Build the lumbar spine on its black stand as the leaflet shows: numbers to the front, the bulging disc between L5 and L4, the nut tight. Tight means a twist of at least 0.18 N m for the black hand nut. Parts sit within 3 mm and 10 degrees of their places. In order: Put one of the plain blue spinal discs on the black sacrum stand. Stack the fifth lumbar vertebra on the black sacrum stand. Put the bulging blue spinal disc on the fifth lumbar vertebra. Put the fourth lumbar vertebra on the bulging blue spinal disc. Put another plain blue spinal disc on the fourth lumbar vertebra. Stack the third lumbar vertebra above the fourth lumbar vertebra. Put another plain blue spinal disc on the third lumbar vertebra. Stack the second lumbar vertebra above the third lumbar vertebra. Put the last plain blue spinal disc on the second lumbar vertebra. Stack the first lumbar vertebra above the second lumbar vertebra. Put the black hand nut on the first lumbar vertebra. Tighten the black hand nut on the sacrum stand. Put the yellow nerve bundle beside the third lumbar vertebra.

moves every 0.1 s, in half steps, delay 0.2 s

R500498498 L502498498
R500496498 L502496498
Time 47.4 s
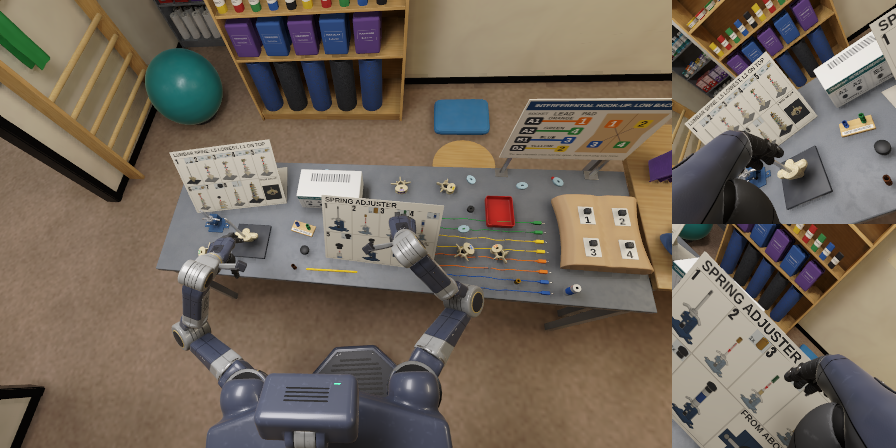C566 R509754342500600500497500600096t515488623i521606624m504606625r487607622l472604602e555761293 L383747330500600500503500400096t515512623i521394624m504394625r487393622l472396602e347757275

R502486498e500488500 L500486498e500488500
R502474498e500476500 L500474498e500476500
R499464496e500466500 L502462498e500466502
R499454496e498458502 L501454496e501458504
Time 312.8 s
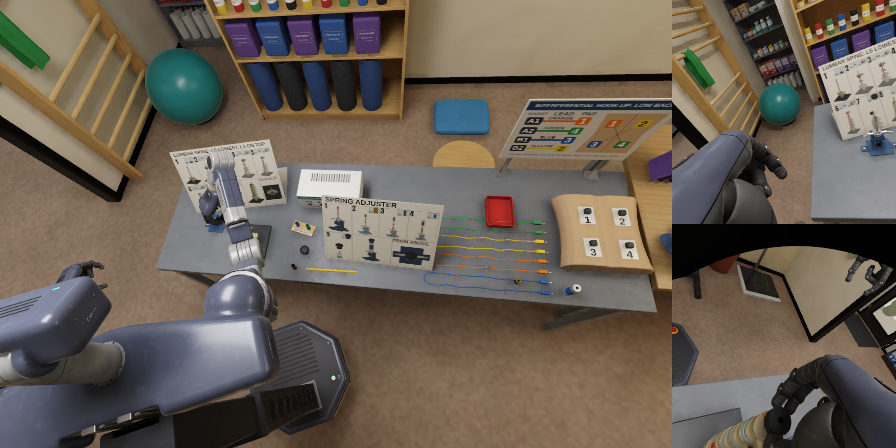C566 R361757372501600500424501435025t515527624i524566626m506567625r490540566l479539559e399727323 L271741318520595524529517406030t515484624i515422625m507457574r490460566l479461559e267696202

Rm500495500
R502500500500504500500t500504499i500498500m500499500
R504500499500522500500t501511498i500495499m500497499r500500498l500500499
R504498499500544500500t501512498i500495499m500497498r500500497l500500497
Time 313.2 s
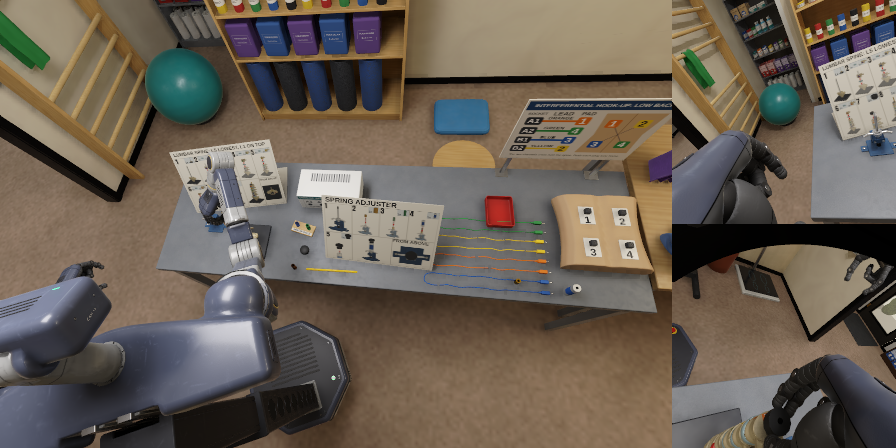C566 R361757372501600500423501436024t515526625i523566625m506564626r490540566l479539559e399727323 L271741318520595524529517406030t515484624i515422625m507457574r490460566l479461559e267696202

R504500497500572500500t501512497i499494498m500495497
R502500498502594500500t502512497i499494498m499494497r500500497l501500497
R502498498502604502500t502513496i499493498r500500497
R502498498500608502500t503515496l501501498
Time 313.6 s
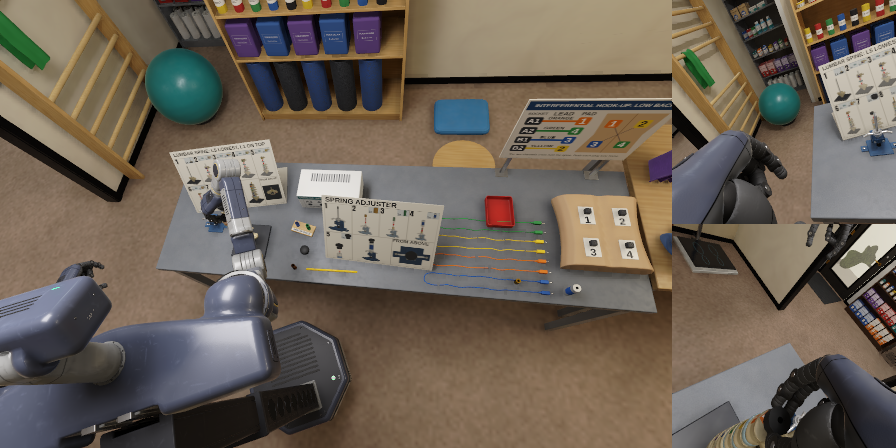C566 R361757372501600500403501474021t514528624i524565625m507564625r490540563l479539557e400733317 L271741318520595524529517406030t515484624i515422625m507457574r490460566l479461559e267696202

R502500498500608500500t503517495i499492498m500493498r500500497l500500498
R500500498500606500500i498492498l500500498
R500498498500606500500m500493497r500501497l500500498e502518441
R500498498502606500500t504517495l500501498
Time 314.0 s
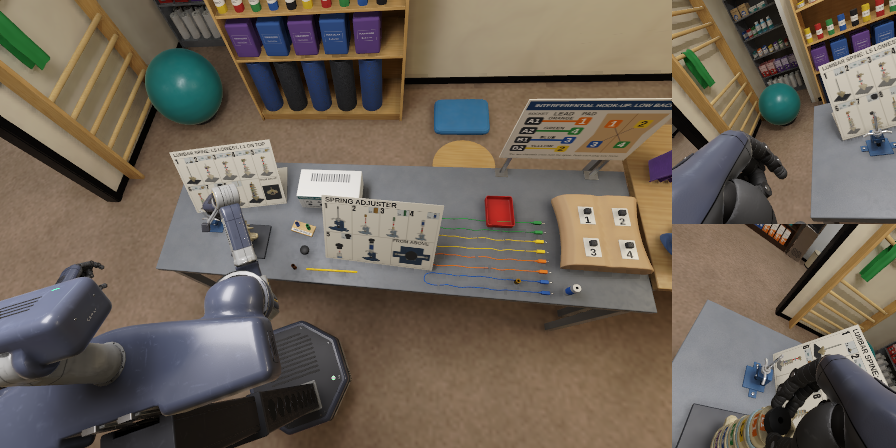C566 R361757372501600500415501553020t514529624i524564625m506563625r490540560l479540554e403743299 L271741318520595524529517406030t515484624i515422625m507457574r490460566l479461559e267696202

R500500498502606500500
R500500500502608500500r499501499l500501499
R500498500500608500500
R500498500500608498500
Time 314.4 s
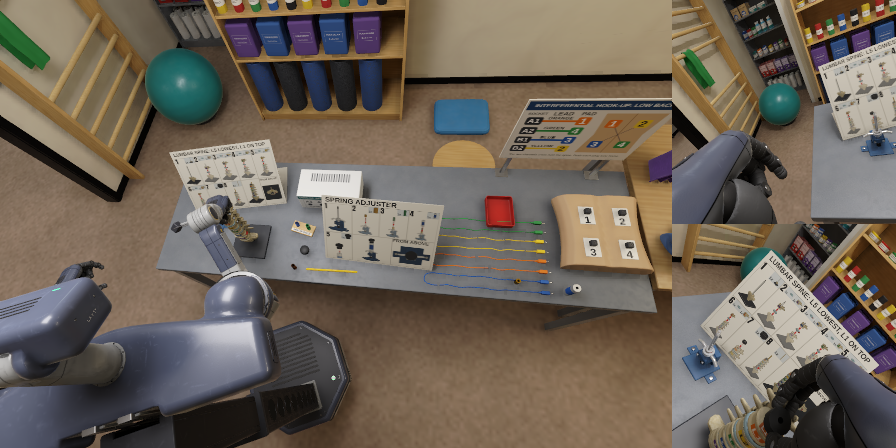C566 R361757372500600500481500598020t515529624i523565625m506563625r490541557l479541552e402745289 L271741318520595524529517406030t515484624i515422625m507457574r490460566l479461559e267696203

R498500500500608498500m500494498r500501499l500501499
R500498500500608498500
R500498500500608498500
R500498502500608498500
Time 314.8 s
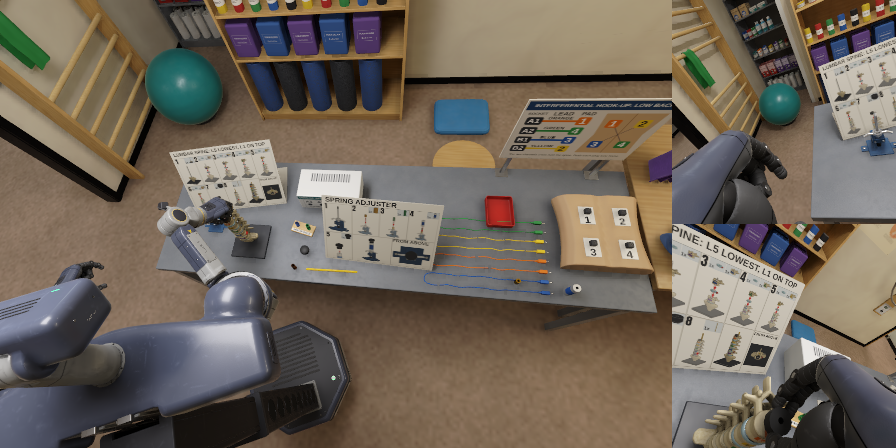C566 R361757372500600500559500581020t514529624i523564625m506563625r490542556l478542551e390739291 L271741318520595524530517406030t515484624i515422625m507457574r490460566l479461559e267696203

R502498502500608500500e423408547
R504498501500604500500e422392545
R502498500498588498500e445400550
R502498500498568500500e472422551
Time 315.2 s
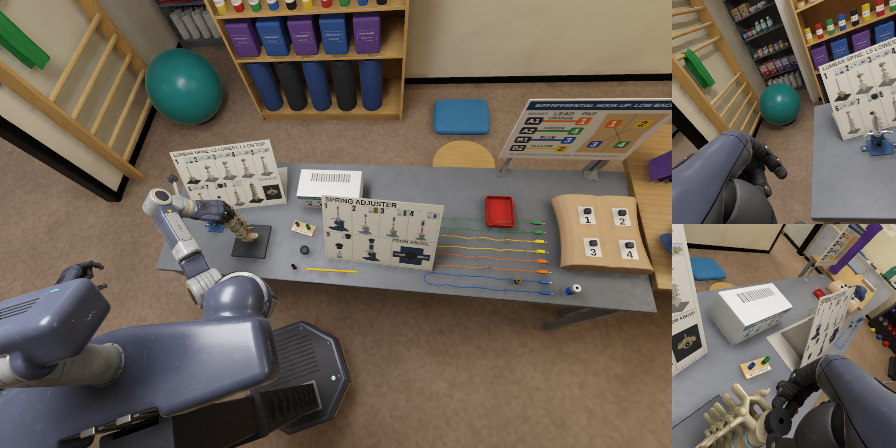C566 R361757372500600501599500511020t513528624i523564625m506563625r490542556l478542551e374724300 L270741318520595524530517406030t515484624i515422625m507457574r490460566l479461559e267696203

R502496502500538500500
R502496500500512500500
hold
hold
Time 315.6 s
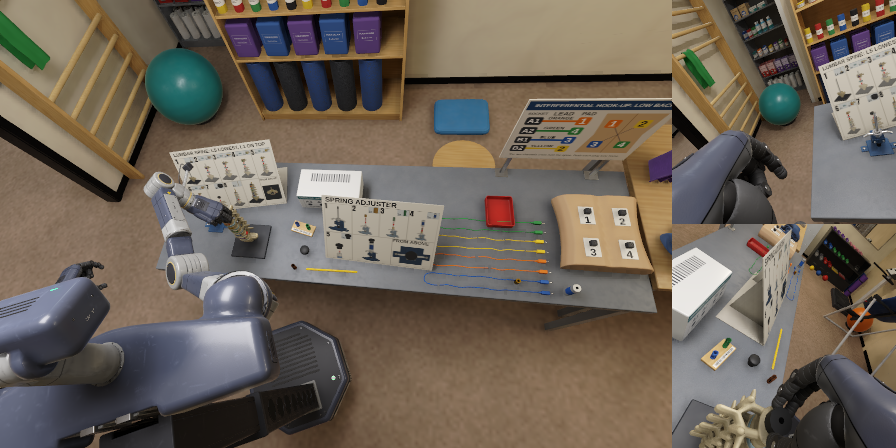C566 R361757372501600501595499470020t513529624i523564625m506564625r490542556l478542551e366708309 L271741318520595524529517406030t515484624i515422625m507457574r490460566l479461559e267696203

R502498502498498500500t504513497i499493498m500495498r500501500
R502498502498496500500t501504499i500498499m500498499r500501500
R502496502500486500500t500499500i500501500m500501500r500499500
R502498500500470500500t500498500i500502500m500502500r500499500
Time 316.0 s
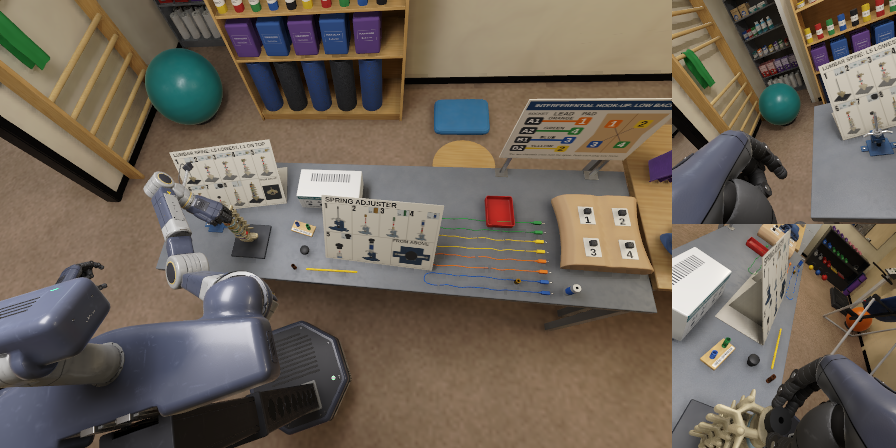C566 R361757372501600500595499470020t514529624i523565625m506564625r490543556l478542551e366708309 L271741318520595524529517406030t515484624i515422625m507457574r490460566l479461559e267696202

R502498500500448500500t500497500i500503500m500503500e498534454
R504498497500428500500t500496500i500504500m500504500
R504498497500412500500t500496500i500504500m500505500r500499504l500498504
R502500498500402500500t501497500i500503500l500499503
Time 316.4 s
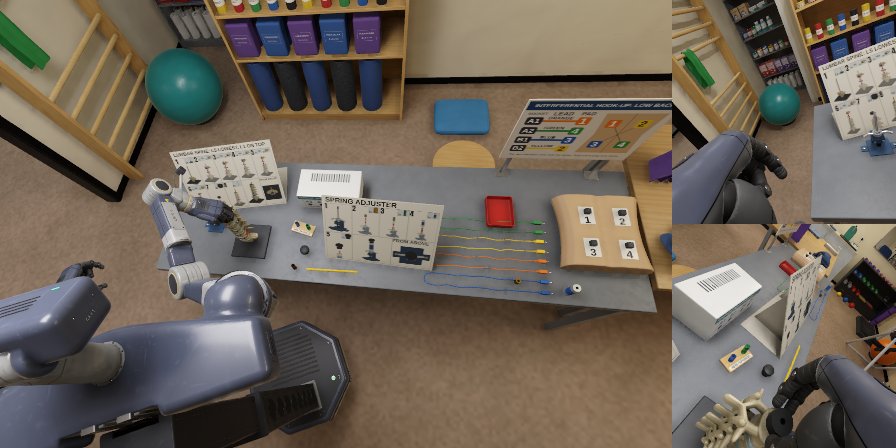C566 R361757372500600500600500500027t514526624i524567625m506567625r490542556l478542551e366712303 L271741318520595524529517406030t515484624i515422625m507457574r490460566l479461559e267696203

R502500498500400500500m500502500r500499507l501498505e544566436
R504500497500400500500
R504500499500400498500r500500504l500500502
R504498499500400498500r500500502l500500502
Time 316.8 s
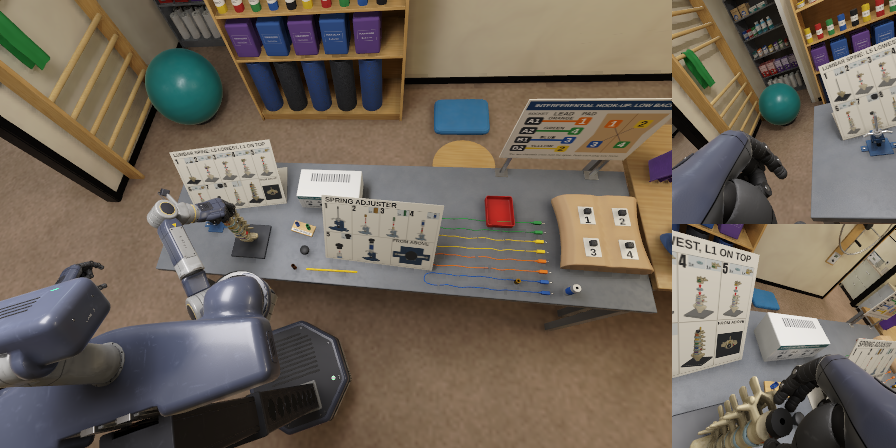C566 R361757372500600500574500568034t514522624i524571625m506572625r490541562l478540555e373728288 L271741318520595524529517406030t515484624i515422625m507457574r490460566l479461559e267696202

R502498498500400500500r500500502
R502500498500400500500l500500502
R504500499500400500500
R504500499498400500500l500500501e522510525
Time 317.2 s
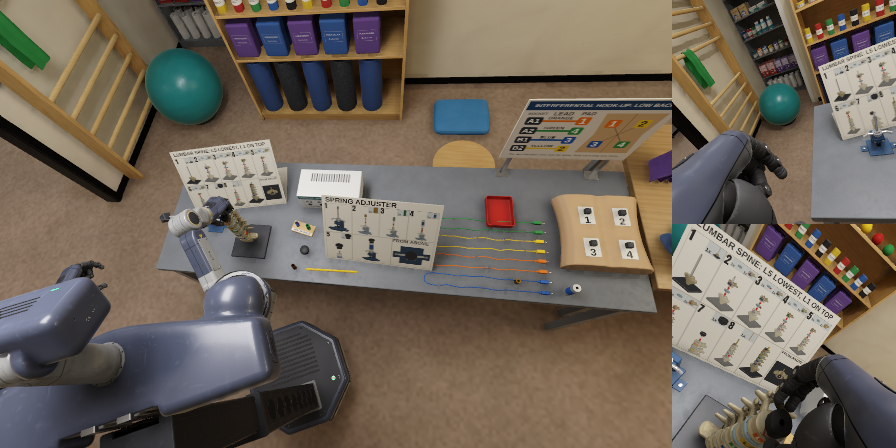C566 R360757372501600500505500600034t515522624i524571625m506572625r490540565l478539558e387739282 L271741318520595524529517406030t515484624i515422625m507457574r490460566l479461559e267696203

R504500499498400500500
R504500499498398502500
R502500500498398502500l501500501
R502500500498400500500e484472574
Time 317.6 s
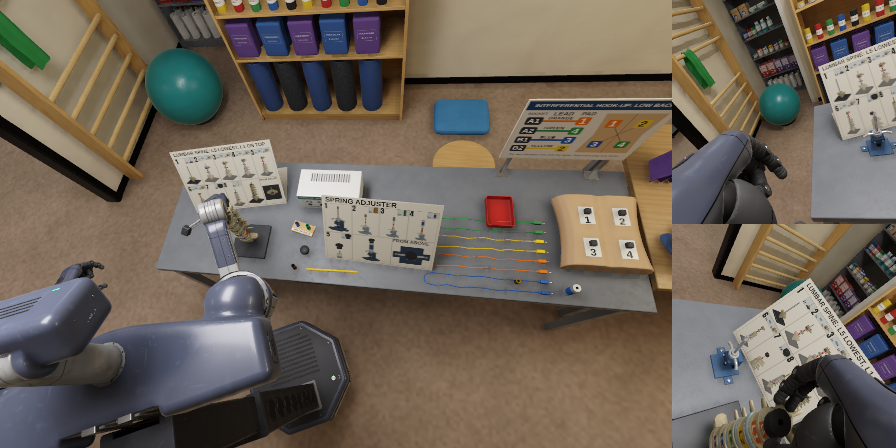C566 R361757372502600501434501575034t515522624i524571625m506572625r490540566l478539559e393742287 L271741318520595524529517406030t515484624i515422625m507457574r490460566l479461559e267696203

R504500497498400500500
R504498497498398500500
R504498499498398500500
R504498499498404500500
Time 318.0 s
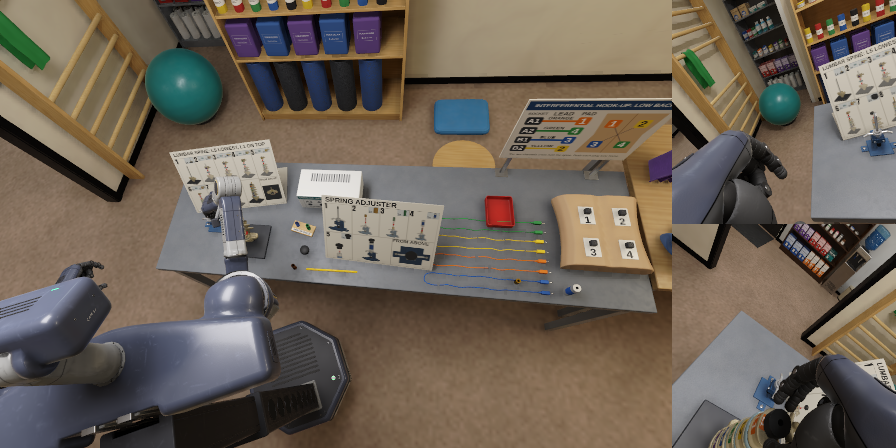C566 R360757372501600501400501508034t515522624i524571625m506572625r490540566l479539560e392737302 L271741318520595524530517406030t515484624i515422625m507457574r490460566l479461559e267696202

R506498499498428500500
R504496499500454502500
R502496500500464502500e535490537
R504500497500474500500e546498535
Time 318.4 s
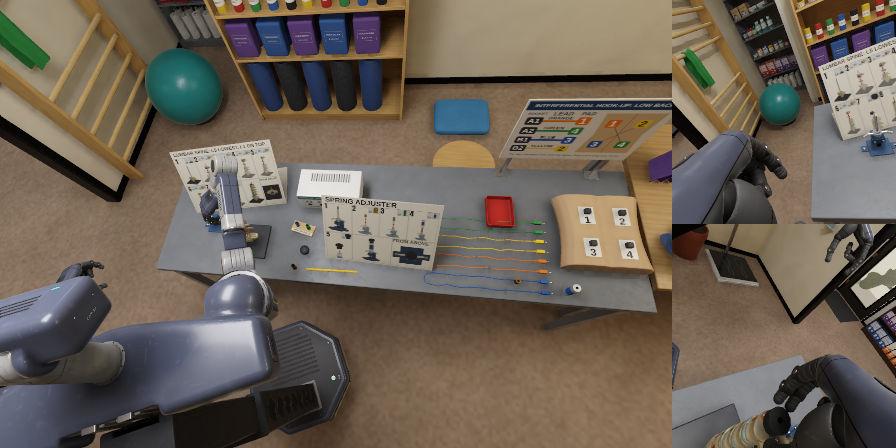C566 R361757372501600500415501447034t515522624i524571625m506572625r490541566l479539560e393728318 L271741318520595524529517406030t515484624i515422625m507457574r490460566l479461559e267696202

hold
R504500497500498500500
hold
hold
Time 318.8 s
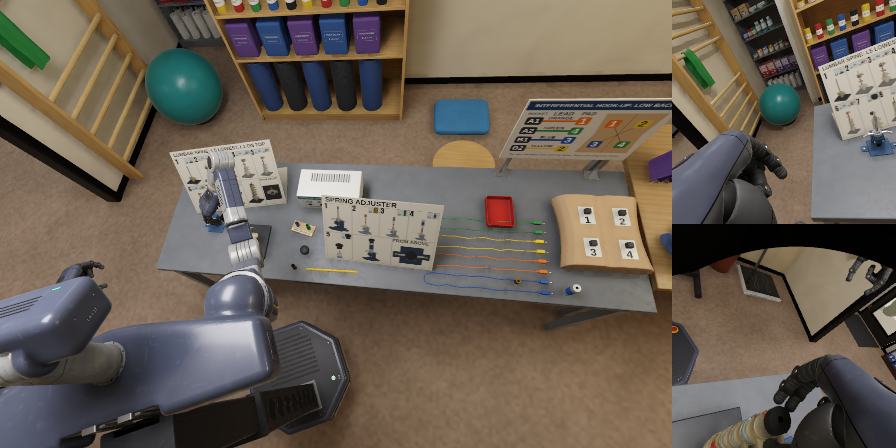C566 R361757372500600501424501435034t515522624i524571625m506572625r490541566l479539560e399727323 L271741318520595524529517406030t515484624i515422625m507457574r490460566l479461559e268696202

hold
R502498500t500504500i500496500m500496500
R502498500500502500500i500495500m500495500
Rt500504500i500495500m500495500
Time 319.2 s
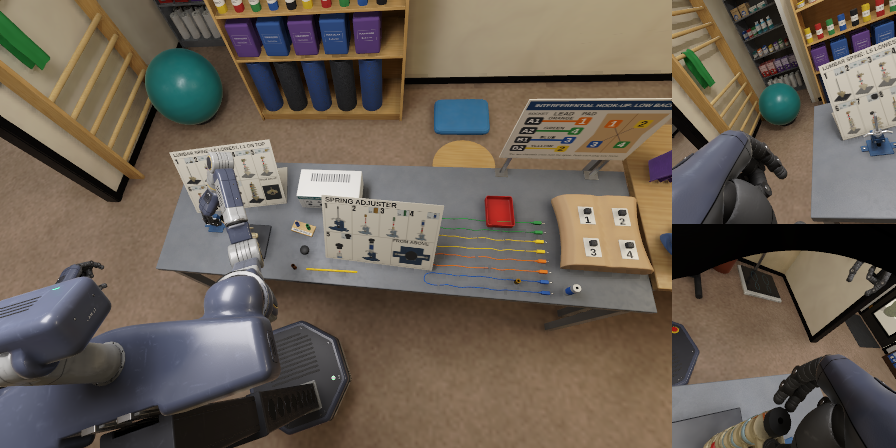C566 R361757372501600500424501435034t515522624i524571625m506571625r490541566l479539560e399727323 L271741318520595524530517406030t515484624i515422625m507457574r490460566l479461559e267696202

Rt500504500i500495500m500495500
Rt500504500i500495500m500495500
R504500497500502502500t500499500i500500499m500495500
Rt500501500i500498500m500499500
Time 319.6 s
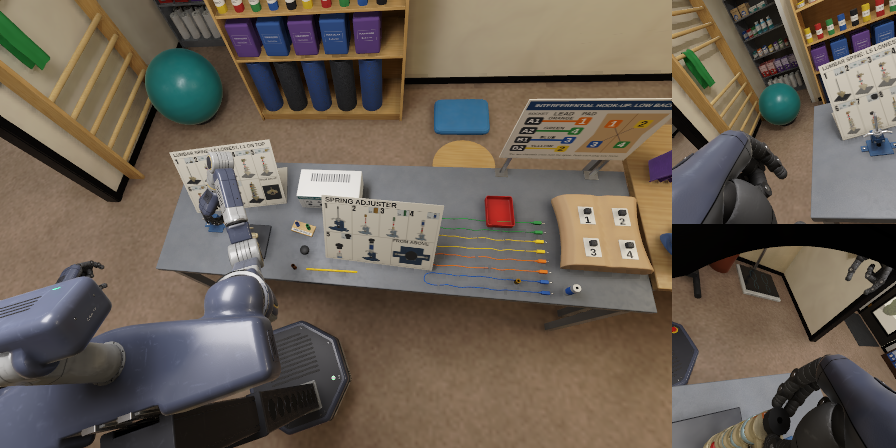C566 R361757372501600500424501435023t515527624i524565626m506565625r490541566l479539560e399727323 L271741318520595524529517406030t515484624i515422625m507457574r490460566l479461559e267696202

R504500499500504500500t501508498i499496499m500498498r500500499l500500499
R504500499500522500500t502514497i499493499m500496498r500500497l500500497
R504500499500544500500t501511497
R502498498500572500500t502512497i499493498m500495498r500500497l501500497
